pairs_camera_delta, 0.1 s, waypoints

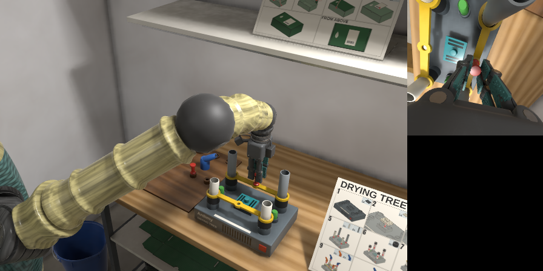R 184 132 1315, 1 84 55, 56 -46 69, 20. Camera 988, 0 -84 -54

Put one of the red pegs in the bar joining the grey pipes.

position x=+0 y=+0 z=+0 rotation rx=-0.1 ry=+0.0 rz=+0.1 grip=+24
